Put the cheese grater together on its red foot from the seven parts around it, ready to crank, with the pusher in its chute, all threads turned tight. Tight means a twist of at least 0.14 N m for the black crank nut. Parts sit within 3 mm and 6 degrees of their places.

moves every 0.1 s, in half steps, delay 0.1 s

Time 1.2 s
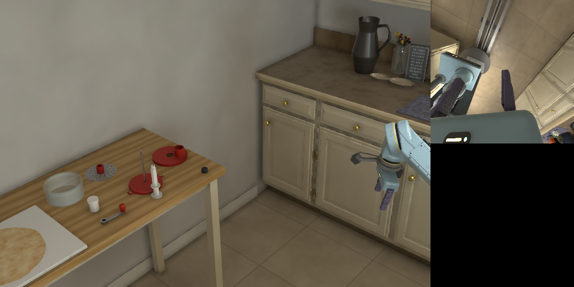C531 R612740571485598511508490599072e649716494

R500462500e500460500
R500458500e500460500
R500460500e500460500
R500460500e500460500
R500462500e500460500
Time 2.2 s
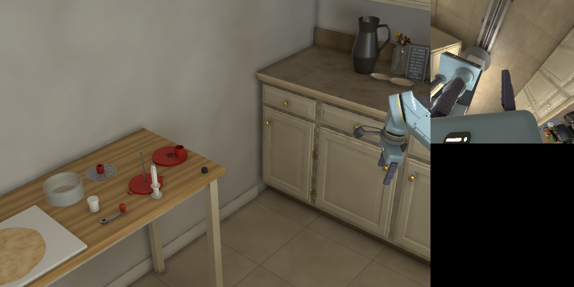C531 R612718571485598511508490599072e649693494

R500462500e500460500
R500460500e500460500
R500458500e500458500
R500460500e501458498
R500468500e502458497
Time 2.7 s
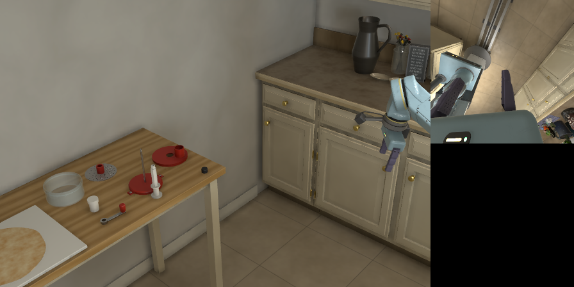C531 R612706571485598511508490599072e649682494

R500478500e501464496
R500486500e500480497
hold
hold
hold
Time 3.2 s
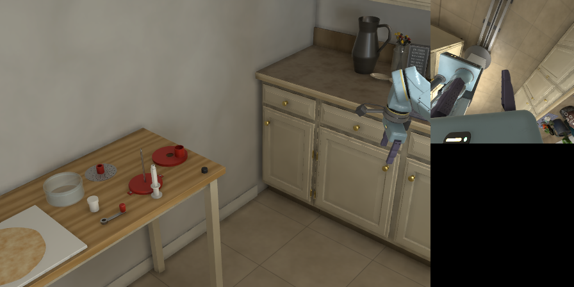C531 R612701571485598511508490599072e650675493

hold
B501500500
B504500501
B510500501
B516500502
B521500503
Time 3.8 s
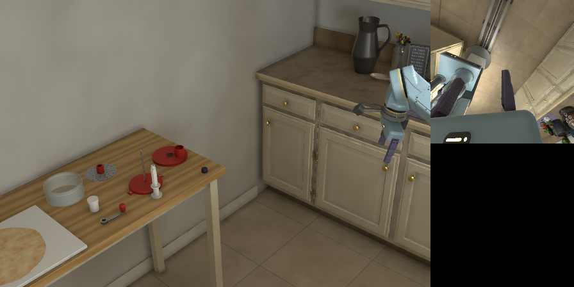C531 R610701572485598511508490599072e648675494

B527500504
B532500504
B537500505
B540499506
R500500500 B545499507
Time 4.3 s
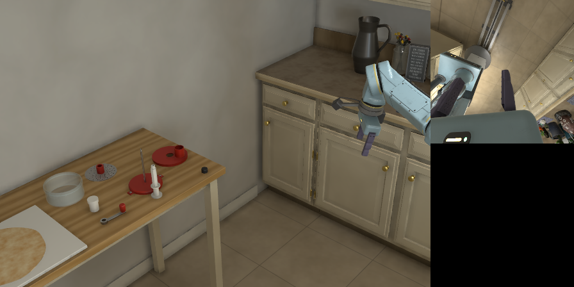C531 R595701583485598511506490599072e636675505

B550499507
B553499507
B557499508
B560497508
B563497509
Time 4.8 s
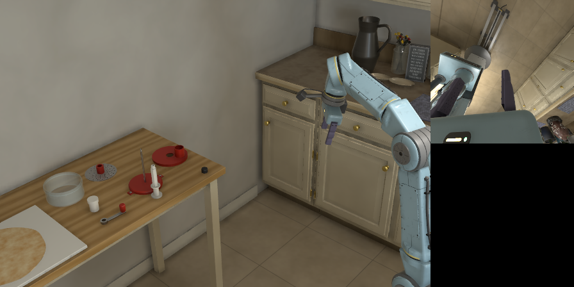C531 R572701601484598510503490599072e616675524

B565497509
B568496510
B569496510
B571495510
B572494510
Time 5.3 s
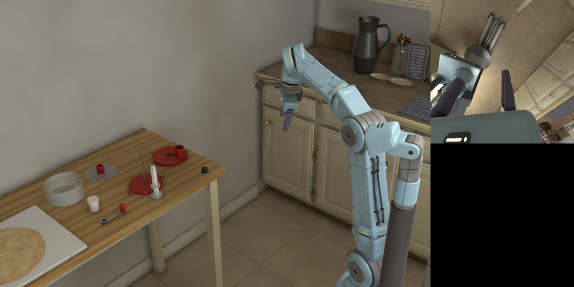C531 R545701622484598510500490600072e589675548

B571494510
B572493510
B570493510
B570493510
B567492509
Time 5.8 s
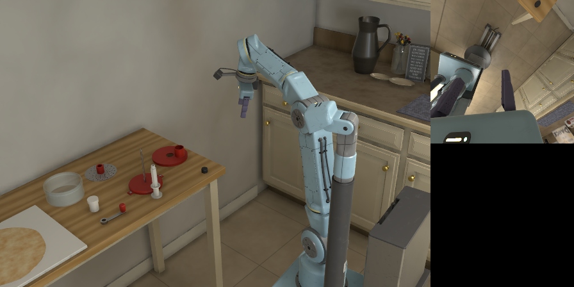C531 R509701650484598509496490599072e559675575

B567491509
B564491509
B561492509
B558492508
B554491508
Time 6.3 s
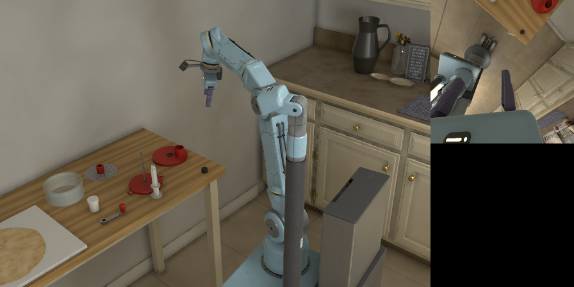C531 R480701672483598508492490599072e532675599

B550492507
B546493507
B543493506
B537493505
B533493505
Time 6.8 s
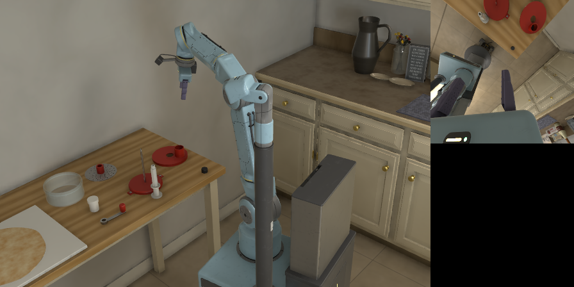C531 R459701689483598508490490599072e512675618

B528495504
B523496503
B518497502
B512498502
B507498501
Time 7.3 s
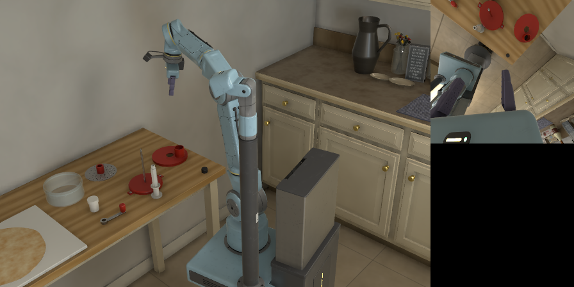C531 R449701697483598508488490599072e501675628

hold
hold
hold
hold
hold
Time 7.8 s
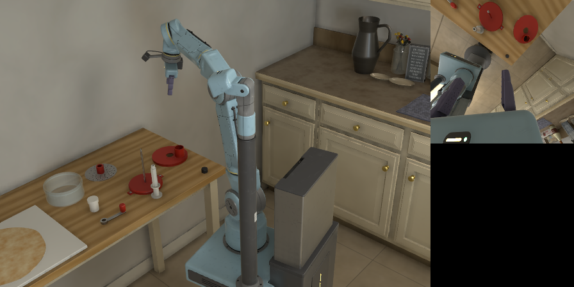C531 R447701698483598508488490599072e500675629

hold
R495518494499502502466
R488538486498502503500
R481562478496504505500
R476582472497506508500
R473592466495508509500
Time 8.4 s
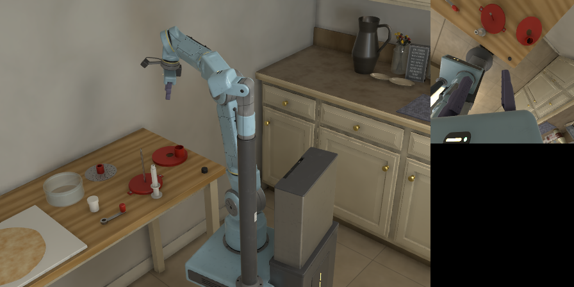C531 R445710695481598506490492599049e501674626

R471598462494508511500
R471598465494506511500
R472600464495506509500
R471598465495506509500
R471596465495506509500
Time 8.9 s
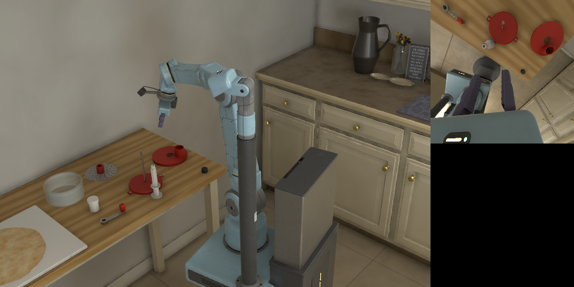C531 R438734687473596504497495600038e503674622

R473596466495506509500
R473590469495506509500
R480566477497506508500
R488544486
R495524491
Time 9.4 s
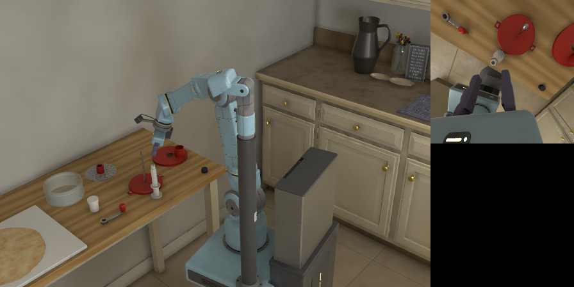C531 R430760677465594502504499600038e499674625

R498506496499500502500
hold
hold
R497504500500494500500
R496508499500488500500
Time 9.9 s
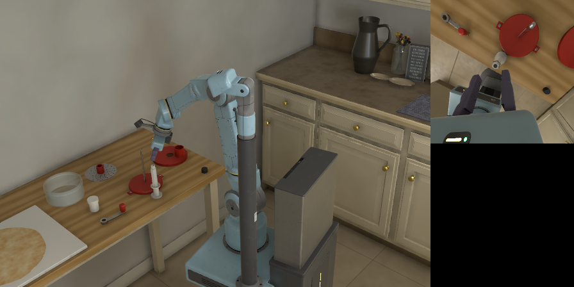C531 R429763676464593502504500600038e498675626

R493512500500480500500
R491514498500474500500
R491516498500470500500
R491518498500468500500
R490518497500468500500
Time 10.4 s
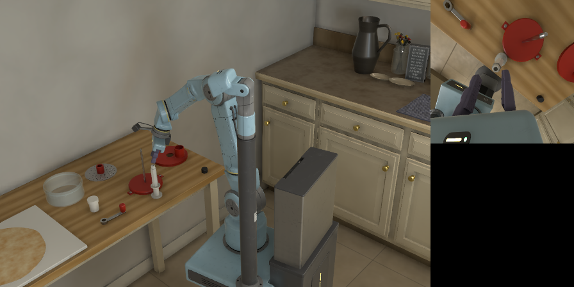C531 R427767675465593494484500599038e495676630

R490518497500468500500
R491520498500472500500
R493524500500478500500
R497534498500486500500
R501542498500494500500
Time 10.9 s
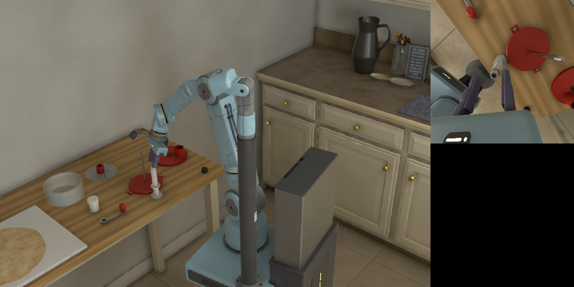C531 R425772675468593485458500591038e490678636

R501542498500498500500
R501538498
R502530494
R503520492
hold
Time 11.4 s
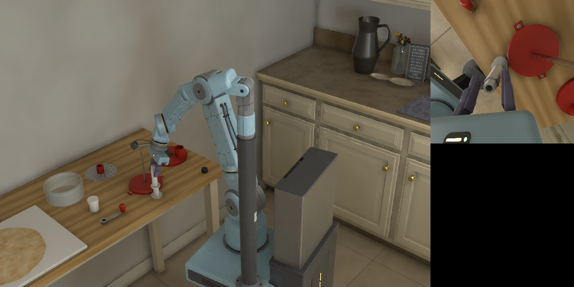C531 R425783674468593484455500590038e487680641

R500502500
hold
R500500500500500500462
hold
R501500498
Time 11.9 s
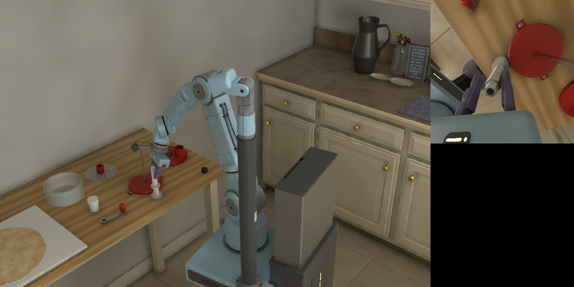C531 R425784673468593484456500590030e486681641

hold
hold
hold
hold
hold
R500482500
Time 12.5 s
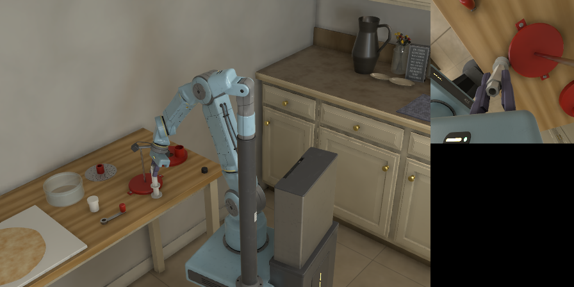C531 R426784673468593484456500590018e486681641

R503464502500502500500
R508456506500508500500
R513460510500514500500
R514476511500518500500
R514492511500518500500
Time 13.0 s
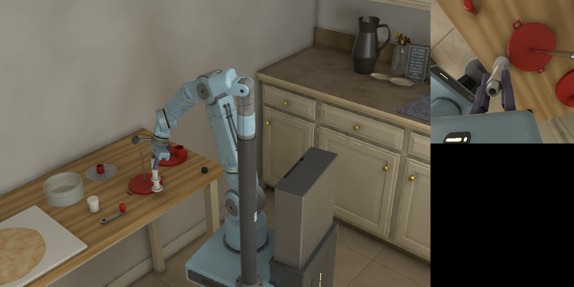C531 R427776675467593486461500592018e490678636

R517504513500518500500
R525510517500522500500
R535518524500528500500
R542526530502532501500
R541528529502528501500
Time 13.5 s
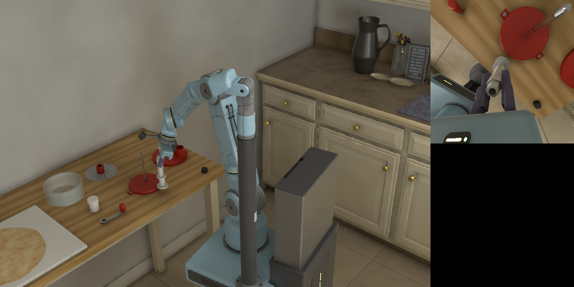C531 R434777679465593493481500598018e493677635

R533524523500520500500
R519522515500512500500
R506520505
R500512500
R500504500500500500514
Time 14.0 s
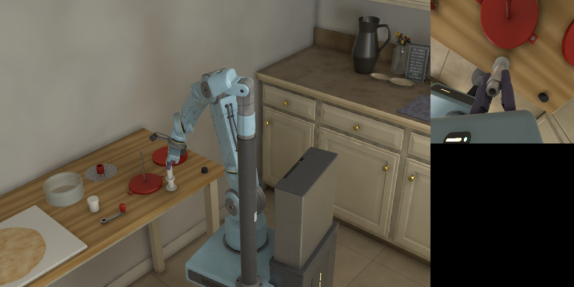C531 R441783684464593500497499600018e493678637

hold
hold
hold
hold
hold
R499488504
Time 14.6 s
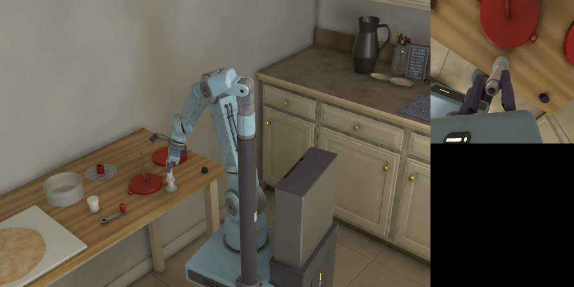C531 R441784684464593500497499600032e493678638

R498474509
R494450505
R481432498499500502492
R456436489
R431452485
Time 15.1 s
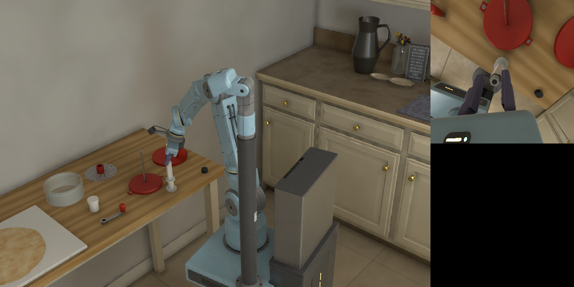C531 R439774685463593499497500600032e496676633

R410480479499500502500
R403504476499500504500
R397516476e452518526
R395520475500500503500
R397520476501500506500
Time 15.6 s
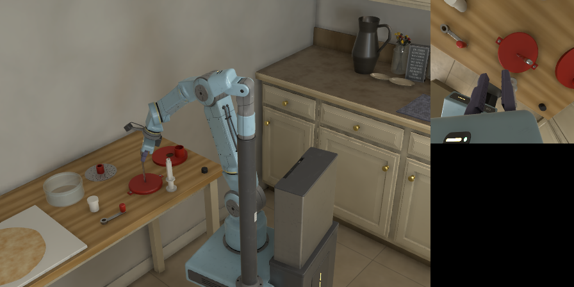C531 R415769679462592499497500600024e487679635

R398520475
R398520475499500504500
R397522476499500504500
R399522478
R400520476501500506500
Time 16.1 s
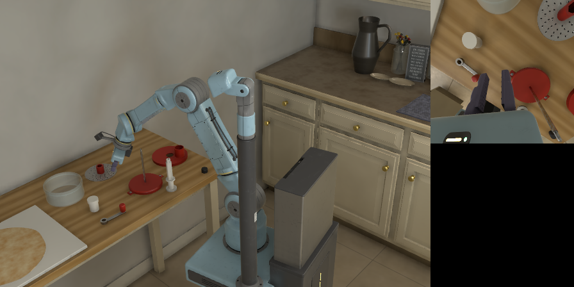C531 R386775673459591499497500600024e469687639

R398520475
R399520478499500504500
R397520476
R399520478500500503500
R403520478501500506500
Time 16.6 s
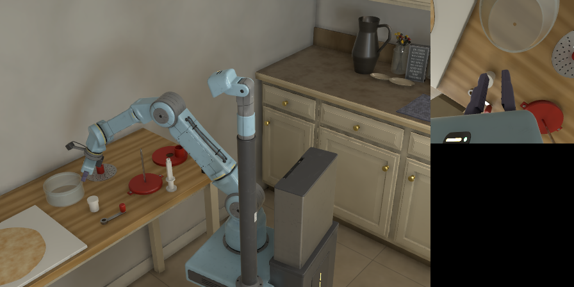C531 R358781667456590498497501600024e449699638

R409520481
R431514485
R453508489500500503500
R476504495
R493502500
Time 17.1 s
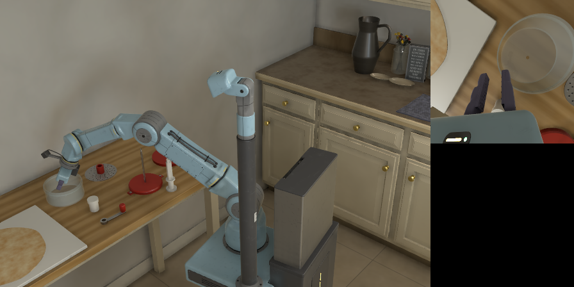C531 R338785662454589499498500600024e434714635

hold
hold
hold
hold
R493514502
R488528503
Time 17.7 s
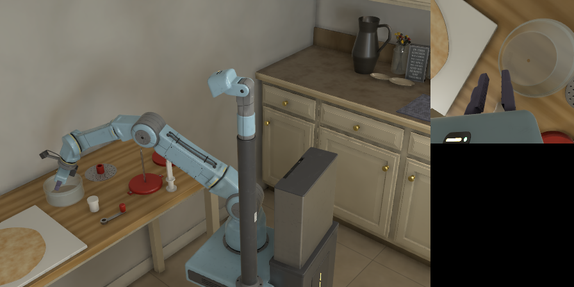C531 R336785662453588499498500600024e433715635

R488542503
R490546500
R494546498
R498540496
R502528494
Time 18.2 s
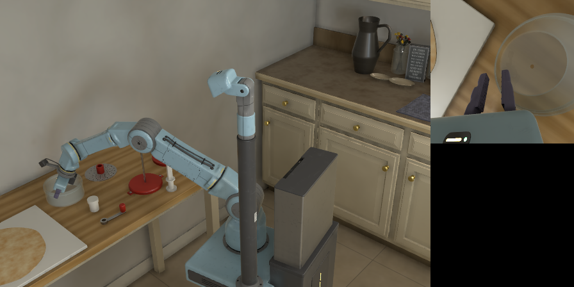C531 R334794662453588499498500600024e429721636

R500520493
R499510494
hold
hold
R500500500500500500476
hold
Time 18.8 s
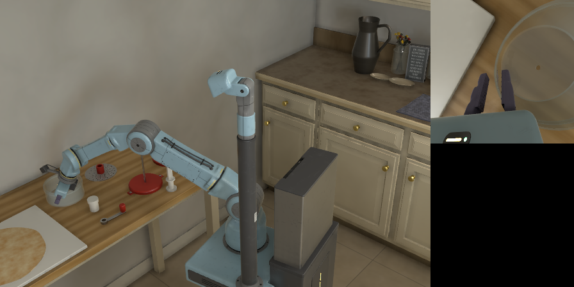C531 R334800661453588499498500600024e428722636

hold
hold
hold
hold
hold
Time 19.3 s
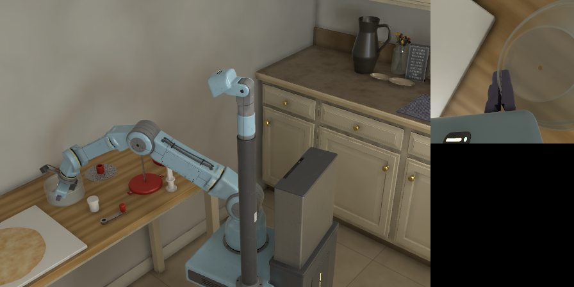C531 R334800661453588499498500600002e428722636

hold
R506482499e510488507
R514464501e519472505
R537448508
R557442508
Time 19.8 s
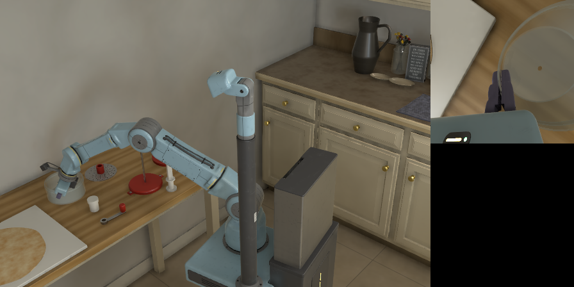C531 R335797661453588499498500600002e430719637

R573434513
R579432515
R577434514501502498500
R580432514
R580432514500502500500
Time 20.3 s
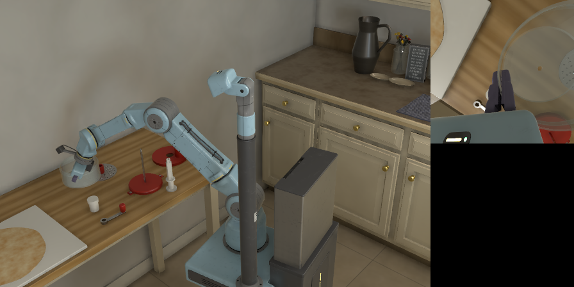C531 R354780664453588499498500600002e447700637

R579434515500502500500
R580432514
R583432513501502498500
R583436516
R585442517
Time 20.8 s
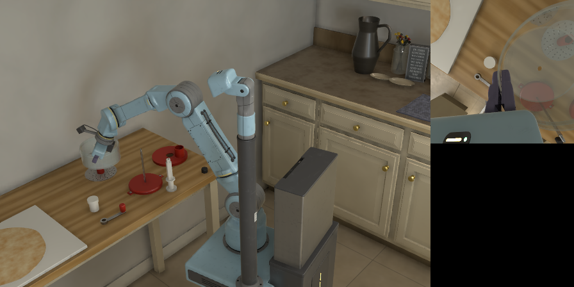C531 R376761667453588500500500600002e468686633

R592456518500502500500
R598472517
R597490519
R588504517501502498500
R566512513
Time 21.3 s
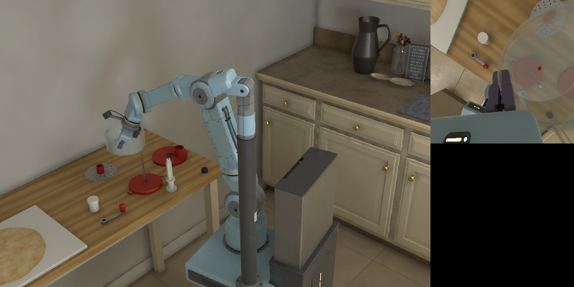C531 R401752672453588500501501600002e488677628

R545512507
R522506504
R508502503
R502500501502500501500
R500500500
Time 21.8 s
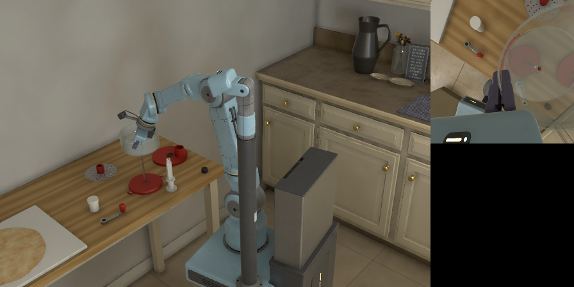C531 R412754674453588500502501600002e493675626

hold
hold
R500504500503500500500
R498508499
R498512499503500500500
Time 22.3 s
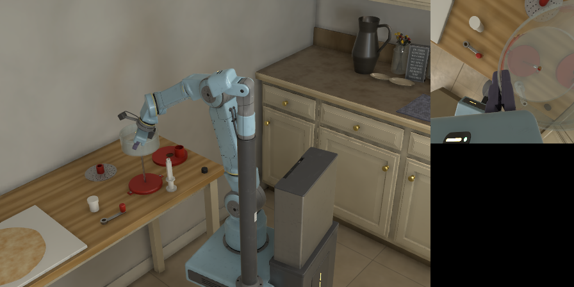C531 R412755673453588501502499600002e494675626

R500512497504500501500
R500516497507500500500
R500518497511500499500
R501520496513500500500
R502518491513500500500
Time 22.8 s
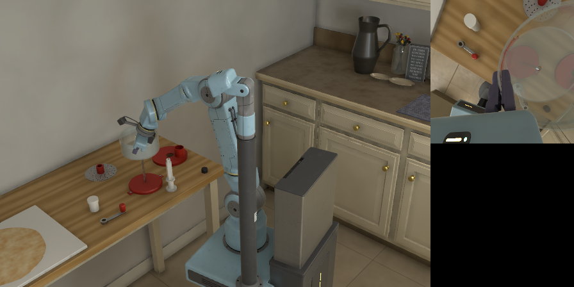C531 R411759673453588506502494600002e493676626

R500516493
R500514497503500500500
R499508502
R501504506
R500504507
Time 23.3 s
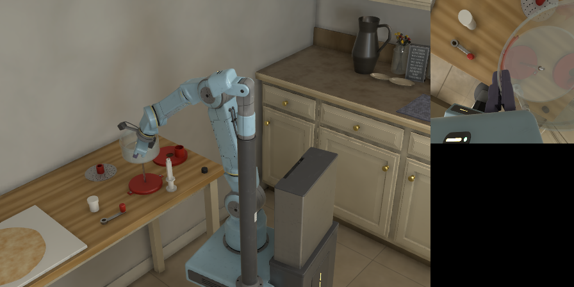C531 R412762672453588512502488599002e492676625

R500502507
R501498506494500501500
R500498503490500500500
R500498503493500500500
R500498500
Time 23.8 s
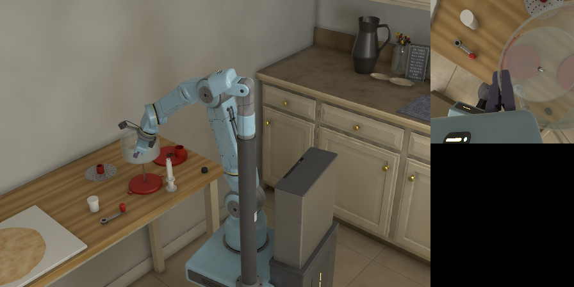C531 R412763673453588506502495600002e491676627

hold
hold
R502502501496500502500
R500506503492500501500
R500518503493500500500
R499534502
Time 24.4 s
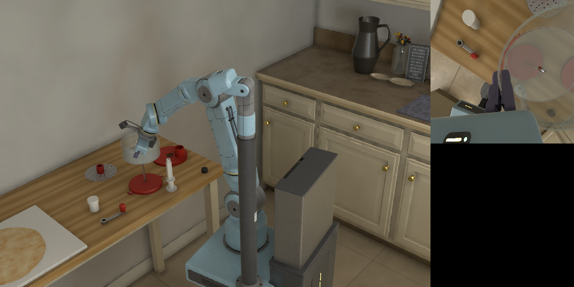C531 R412764673453588502502498600002e490676628

R500548500
R502558501
R500562500e480514535
R500560500e481514538
R502560501
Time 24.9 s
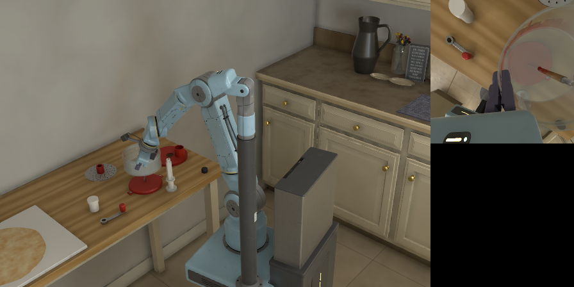C531 R412779673453588501502500600002e485679635

R500560500
R502560501
R502552501
R500538500
R500526500
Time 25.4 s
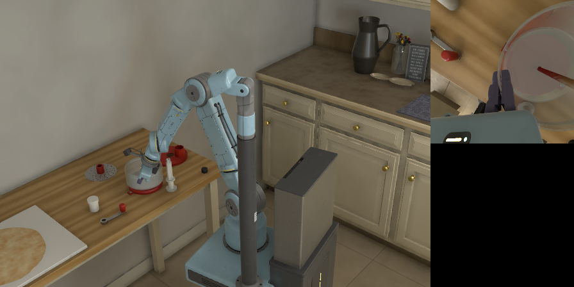C531 R412794673453588501501500600002e480684647

R500512500
R500506500500502500511
hold
hold
hold
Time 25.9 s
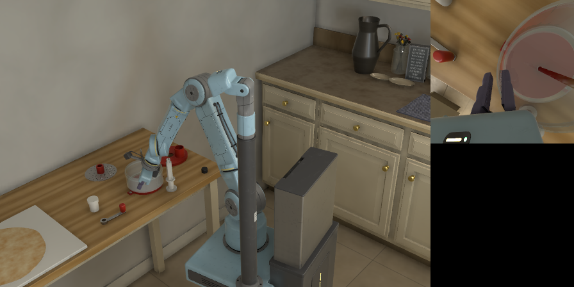C531 R412797673453588502502500600017e479686650

hold
hold
R501490506
R500476510
R501456508
R505436504500498500500
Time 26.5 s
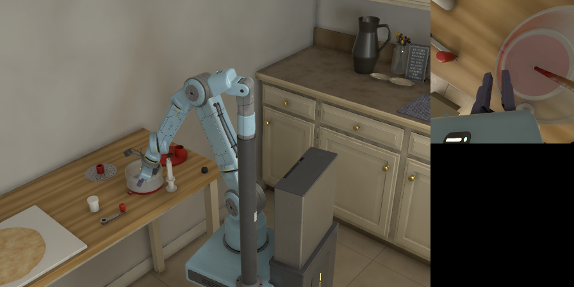C531 R412794675453588501502500600017e479685648

R512420504
R518416506500500497521
R524430508499500494500
R528450509499500494500
R530464513499500494500
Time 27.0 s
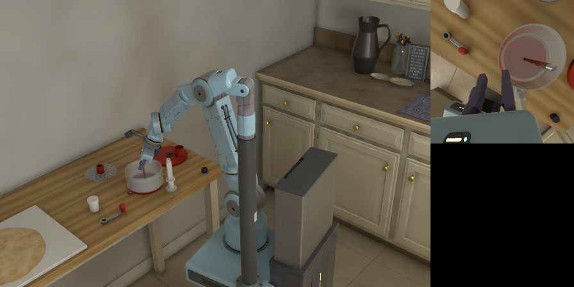C531 R416774676455589501502500600033e487678634

R535474514499498494500
R554476521500498493500
R572478528502498491500
R580484531500498493500
R575494530500500493500
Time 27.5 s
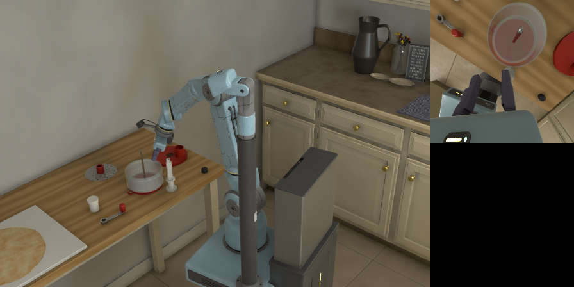C531 R431766682461592501500499600038e495676629

R562498525500500493500
R541498516
R521500509
hold
hold
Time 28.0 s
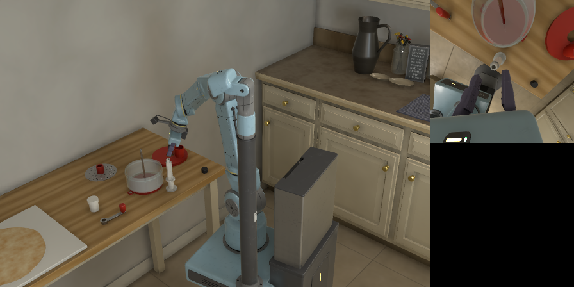C531 R443766687464593500500500600038e499675628

hold
R491518498
R485536496498498499500
R485550496
R491554498
R497552498
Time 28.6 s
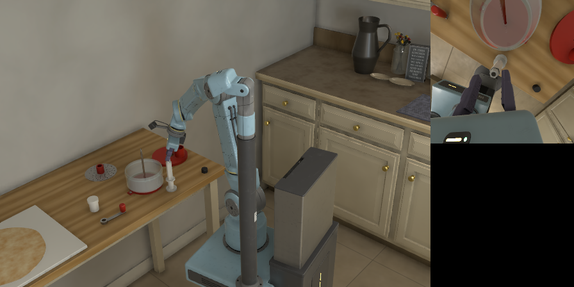C531 R441773686465594499499500600038e496676632

R500546497
R499536494
R500524493
R502510494
hold
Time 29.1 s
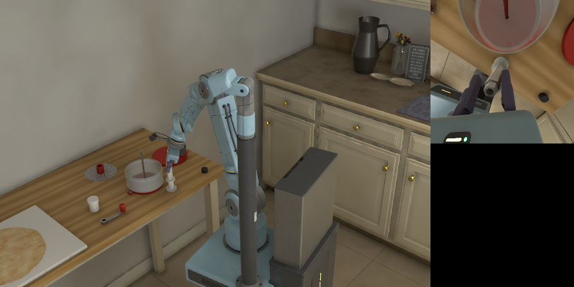C531 R440784685464593499499500600038e491678637

hold
R500500500500500500462
hold
hold
hold
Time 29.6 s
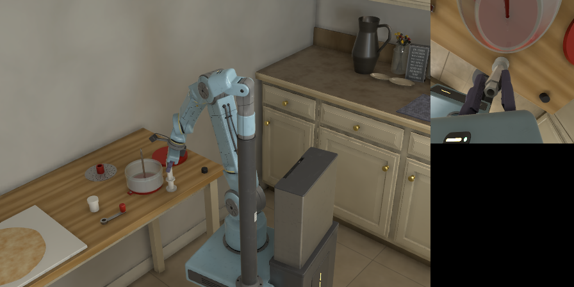C531 R440784684464593499499500600024e491678637

hold
hold
hold
hold
R500482500
